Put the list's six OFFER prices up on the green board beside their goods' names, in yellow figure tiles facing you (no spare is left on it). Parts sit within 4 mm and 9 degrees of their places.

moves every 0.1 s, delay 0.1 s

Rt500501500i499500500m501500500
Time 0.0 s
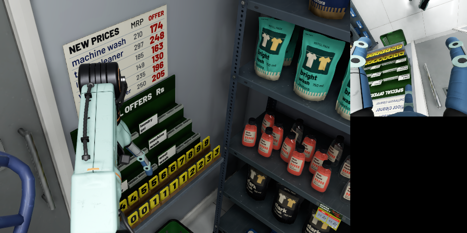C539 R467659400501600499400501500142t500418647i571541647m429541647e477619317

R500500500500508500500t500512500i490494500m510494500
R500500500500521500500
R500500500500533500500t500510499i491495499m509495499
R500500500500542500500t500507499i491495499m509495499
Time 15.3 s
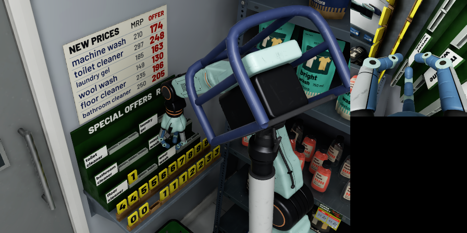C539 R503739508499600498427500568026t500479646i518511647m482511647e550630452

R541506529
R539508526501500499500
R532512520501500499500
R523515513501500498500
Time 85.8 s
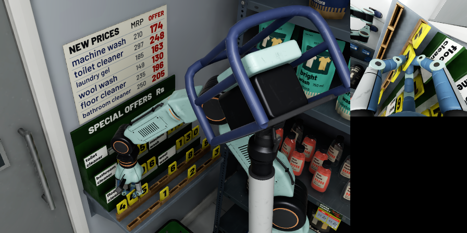C539 R465751459501600500427501568003t500488646i507505645m494505646e531636440

R502455510m513489490
R506454518t500514493
R512460526
R517465533
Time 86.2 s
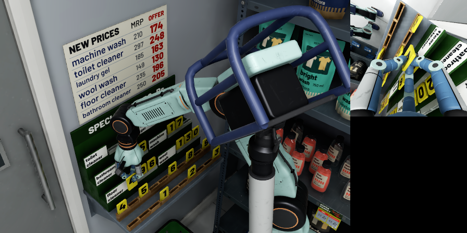C539 R466732464501600500427501569002t500488646i506505645m494505646e540631439

R520472537
R522475540i489489491m512488490
R524479541
R525480542
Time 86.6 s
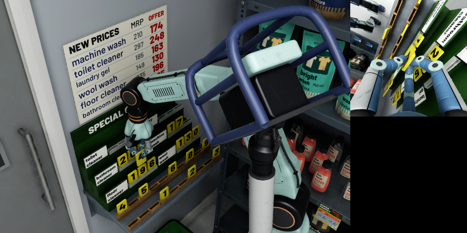C539 R474719479501600499427501569002t500488646i506505645m494505646e547628441

R525483542
R526484542
R526486542i490489492
R527487543m511488491
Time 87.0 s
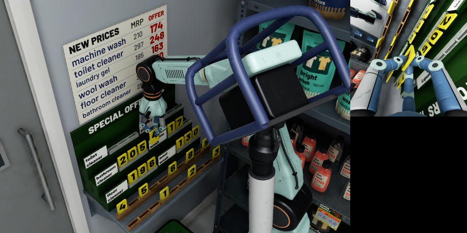C539 R485711498501600499427501569002t500488647i506505644m494504646e550628445

R527488543
R527489544
R527491544501500500500
R527494545
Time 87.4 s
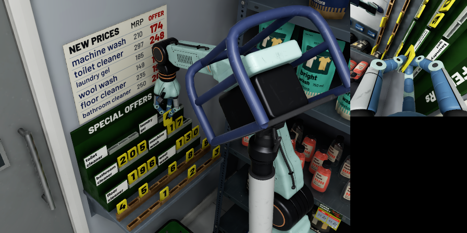C539 R497706517501600499427501569002t500488647i506504644m494504646e552629452

R527498545t500515492i491488492m510488491
R526503545
R522512540
R518523535
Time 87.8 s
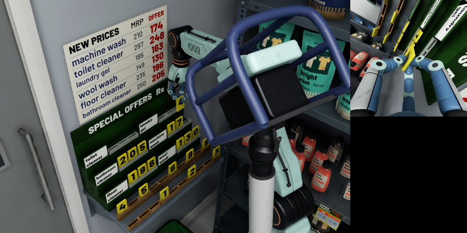C539 R508704537500600499427501569002t500488647i506504644m494504646e552635462

R511535525502500500500
R505542516
R502540507i492488492m509487492
R501534503
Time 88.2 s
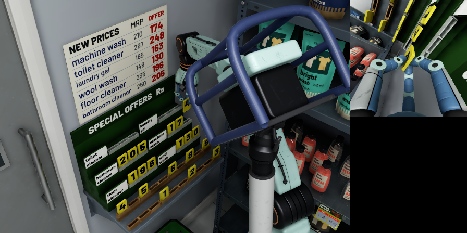C539 R514718548500600500427500569002t500488647i506504644m494504646e551641471

R500523501
R500515500
R500507499
hold
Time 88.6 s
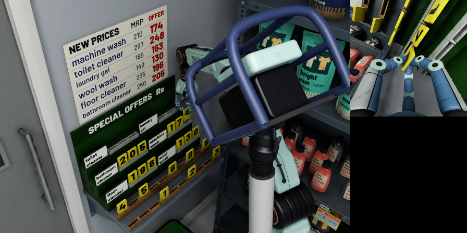C539 R514730549500600500427500569002t500487647i506504644m494504646e550643473

hold
Rt500516491i493487493m508488493
R500500501499500501500
R501500502497498503500
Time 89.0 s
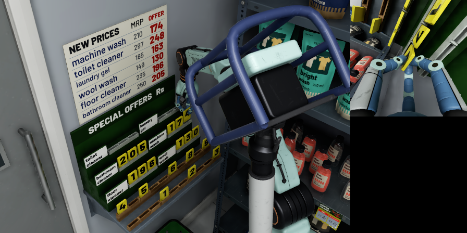C539 R514730549500600500427500569002t500487647i506504644m494504646e550643473

R503501502495497504500
R502502502496498503500
R500503501
R500506500
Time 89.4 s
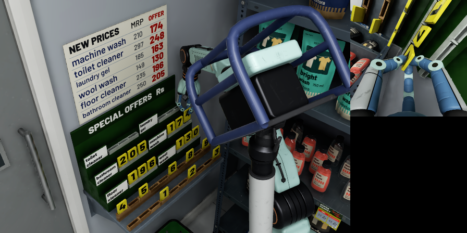C539 R515731550496600495425500566002t500487647i506504644m494504646e551645476

R500508499
R500509500
R500509500t500513493i495490495m507493495
R501506500t500504498i498497498m502497498
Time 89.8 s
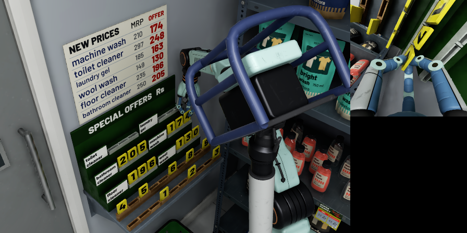C539 R515734549496600495425500567002t500487647i506504644m494504646e551645477

Rt500499500i501500500m499500500
R500500500t500497500i503501500m497501500
Rt500496500i504502500m496502500
Rt500496499i507503501m492504500
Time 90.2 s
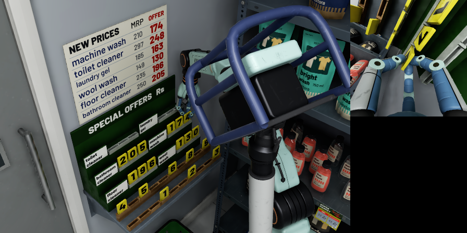C539 R515735549496600495425500567007t500484647i508505645m492505646e551646477

Rt500498500i506503502
Rt500501500
R500499500t500498500i505503501m495503501
R500494500t500497500
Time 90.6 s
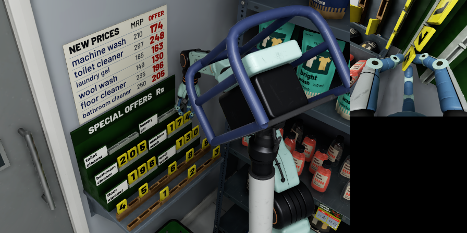C539 R515735549496600495425500567018t500482647i514508646m485509646e551646477

R500488499
R500483497
R500481492501501499500
R501489481
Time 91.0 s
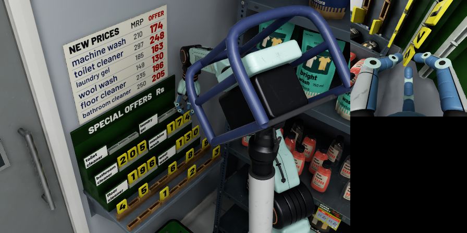C539 R515729549496600495425500567025t500479647i518510647m482510647e551644475

R501499468
R501507459501500499500
R502513455
R502516452500501499500
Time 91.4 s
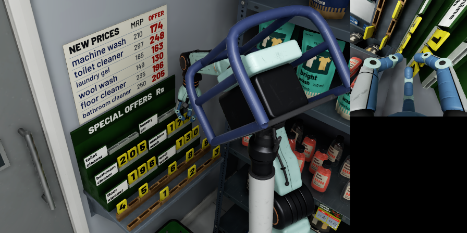C539 R515730534497600497426500567026t500479647i518510647m482510647e553636465

R502518452500501498500
R502519452
R502520454500500499500
R502521456500501499500
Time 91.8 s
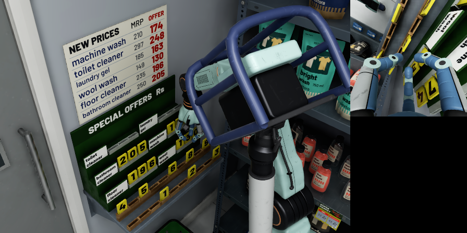C539 R517738513499600498426501568026t500479647i518510647m482510647e556629453

R502522459500501499500
R502522467500500499500
R501521476501500499500
R500516487
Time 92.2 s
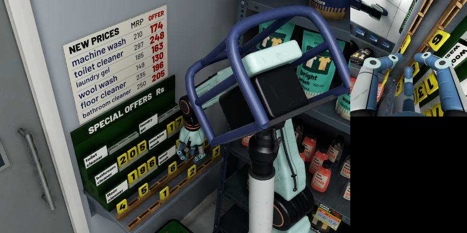C539 R518748497501600499427501568026t500479647i518510647m482510647e557626447

R500512495
R500506499
hold
hold
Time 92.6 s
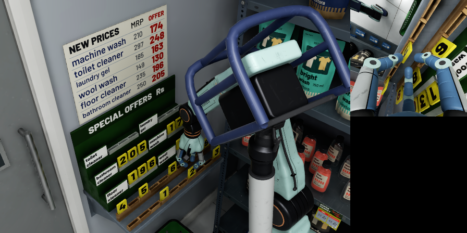C539 R518752494501600500427501568026t500479647i518510647m482510647e555627447

R500505501
R501511501
R501513500
R500512500t500506500i496498500m505497500
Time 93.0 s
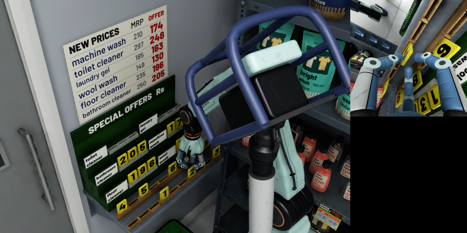C539 R518755495501600499427501568026t500479647i518510647m482510647e554627448

R499509500
R500505500t500506500i496497500m505497500
R500502500t500506500i496497500m505497500
Rt500505500i496497500m505497500
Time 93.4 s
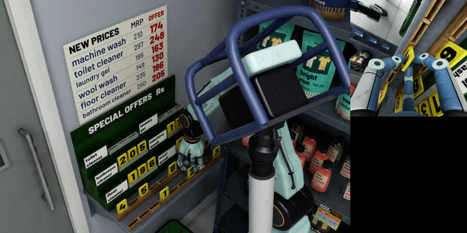C539 R518758494501600499427501568015t500485647i514508647m487508647e553629451

Ri495498500m505497500
Rt500500499i495497499m506496499
Ri494497499m506496499
R500499500i495496499m504497499
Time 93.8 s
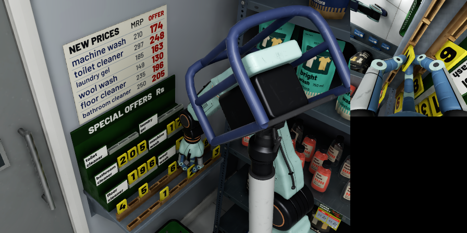C539 R518758494501600499427501568007t500486647i509506647m492506648e553629451

R500493500i495497500m501499499
R499485500t500505498i497497498m505496497
R495473499t500510495i490494493m512492492
R487463498t500515492i485490488m518489487
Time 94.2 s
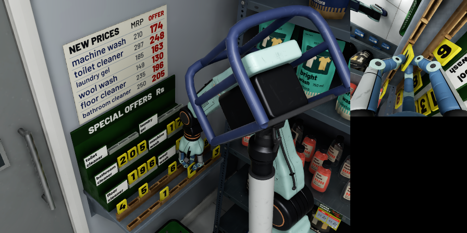C539 R517753495501600500427501568004t500486647i507504647m493504647e554628449

R475461496t500516492i483490488m519489487
R464463495i484490488
R457467496500500501500
R455470496
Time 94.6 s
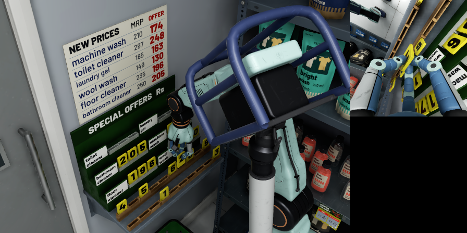C539 R505737493501600500427501568002t500487646i506504646m495504647e557625443

R454473496
R452474497
R451476498500500501500
R451477499
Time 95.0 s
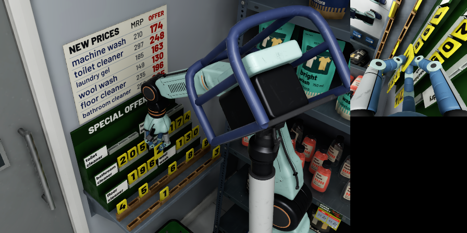C539 R485725491500600500427500569002t500487646i506504646m495504647e550627444

R450478500
R450481501501500501500
R449484503
R452488505
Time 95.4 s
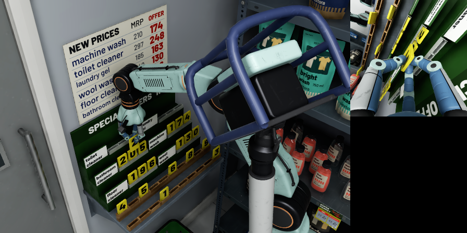C539 R463716491500600501427499569002t500487646i506504646m495504647e539634447

R460496508500500502500
R469504509
R482508507
R492510503
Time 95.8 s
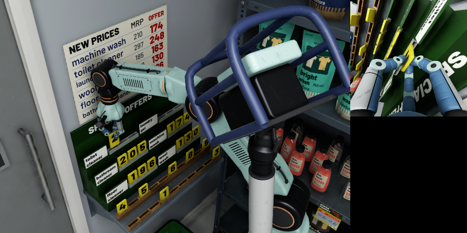C539 R447715494499600501427498569002t500487646i506504646m495504647e525645452

R498506501
hold
hold
R500502501501500500500
R500505502
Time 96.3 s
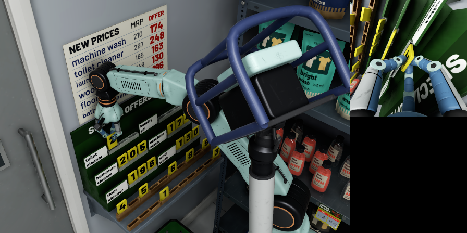C539 R446717495498600501427498569002t500487646i506504646m495504647e523647453

R500507501500501500500
R500509501
R500510501
R500509500t500511495i488493492m514491491
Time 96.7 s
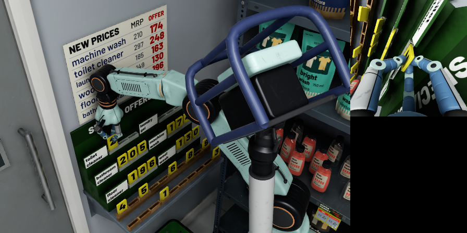C539 R446720495498600502428497569002t500487646i506504646m495504647e523648453

R500506500t500504498i496497497m505497497
Rt500499500i501500500m499500500
Rt500497500i502501500m497501500
Rt500495500i504502500m496502500
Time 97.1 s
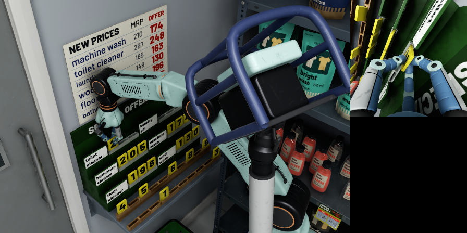C539 R446722495498600502428497569004t500486647i507505646m494505647e523648453

Rt500494500i507504500m492504500
Rt500496500m492504500
Rt500501500m495502500
R500499500t500499500i505503500m494503500
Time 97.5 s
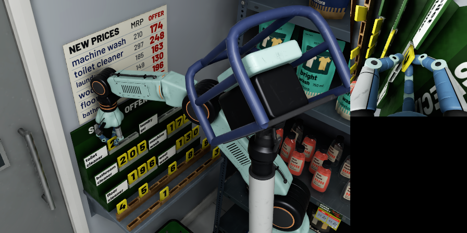C539 R446722495498600502428497569017t500480647i513508646m487508647e523648453

R500494500m496502500
R500488500
R500484498
R501484494499500499500
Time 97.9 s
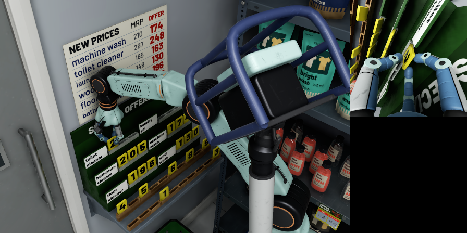C539 R446720495498600502428497569025t500479647i517510646m482511647e523647453

R503493485
R505503476
R507513467500499499500
R509521461
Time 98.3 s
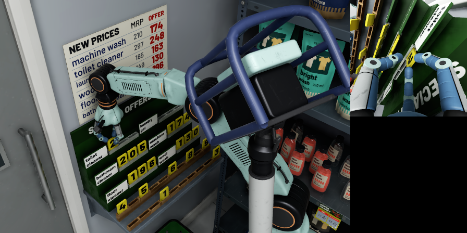C539 R447717489499600502428498569026t500479647i518511646m482511647e525644450

R509525458499500499500
R510526458
R509526460
R509527460499500500500
